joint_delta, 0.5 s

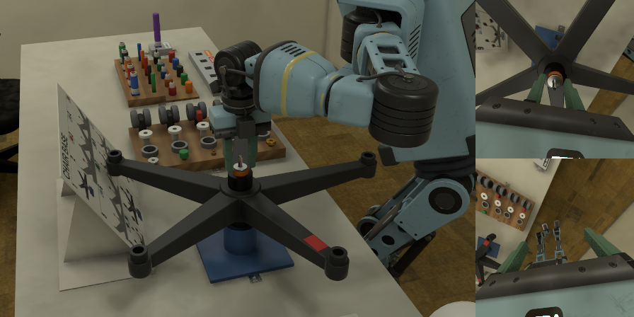R joints 139 35 -73 102 -61 115 -103, 402 -159 454, 0 0 -100, 0 -100 0, 110. L joints 113 125 -88 135 91 -91 -32, 196 519 188, -1 0 -100, -66 -75 0, 36. Torso joints 434. Base. Camera -319 1386 803, 44 -73 -52, -86 -51 0

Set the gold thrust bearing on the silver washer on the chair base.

L499498537498526474501501 B500500500
